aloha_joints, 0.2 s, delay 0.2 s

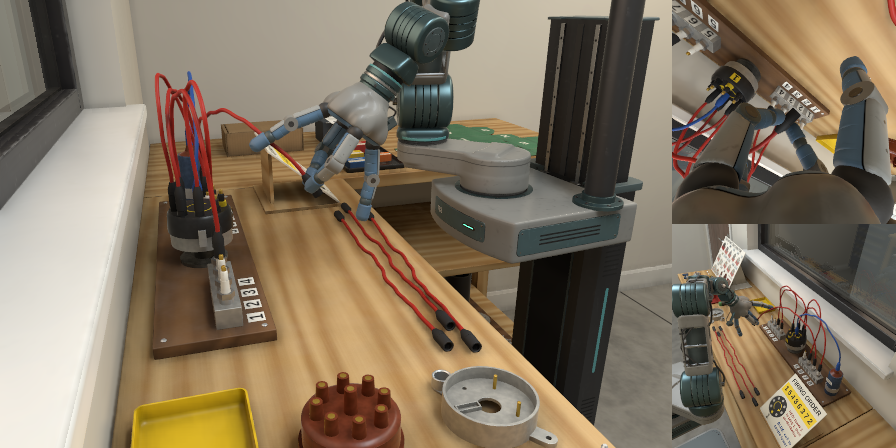R joints 55 -123 18 98 51 40 -53, 503 161 1034, 60 -8 -79, 17 98 3, 9, tips 0 -12 157, 99 0 156, 0 16 158, -98 0 156. Torso joints 574. Base. Camera 755 963 1283, -32 -88 -36, -94 34 -2
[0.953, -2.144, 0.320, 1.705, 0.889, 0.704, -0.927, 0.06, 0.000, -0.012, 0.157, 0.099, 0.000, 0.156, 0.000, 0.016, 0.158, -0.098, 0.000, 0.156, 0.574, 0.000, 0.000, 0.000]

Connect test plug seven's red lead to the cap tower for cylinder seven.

[1.040, -2.155, -0.054, 2.298, 0.731, 0.192, -1.063, 0.00, 0.000, 0.002, 0.149, 0.098, 0.000, 0.156, 0.000, -0.007, 0.144, -0.098, 0.000, 0.156, 0.574, 0.000, 0.000, 0.000]
